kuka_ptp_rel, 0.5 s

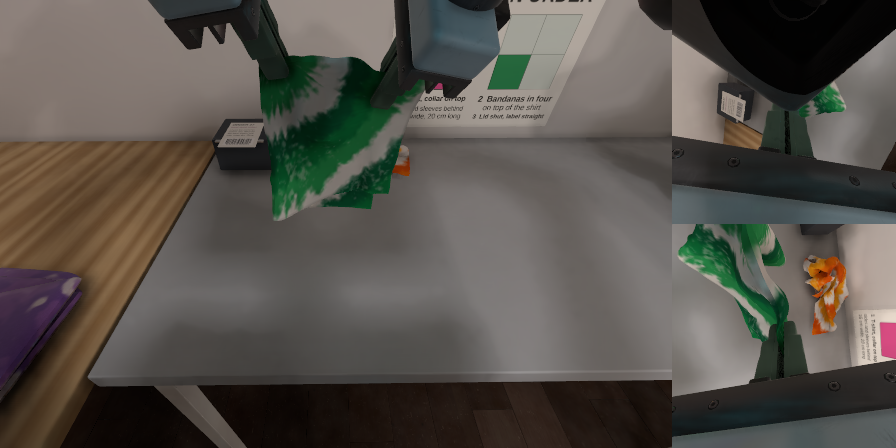R joints 150 28 -78 103 -94 84 -17, 558 -49 259, 55 26 -79, 82 0 57, 3. L joints 154 26 -75 101 89 -92 -16, 535 54 295, 56 -18 -81, -82 0 -57, 2. Torso joints 257. Base. Head 0 42. Camera 243 0 363, 74 0 -67, 0 -100 0

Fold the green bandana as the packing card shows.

R: PTP_REL {A1 -0.06, A2 -0.01, A3 -0.03, A4 -0.09, A5 -0.02, A6 -0.04, A7 -0.09}
R: GRIP(4.4)
L: PTP_REL {A1 -0.05, A2 -0.04, A3 -0.04, A4 -0.11, A5 -0.03, A6 0.04, A7 -0.08}
L: GRIP(5.5)
SET_base({forward -43.7, left -79.5, turn_left -0.11})
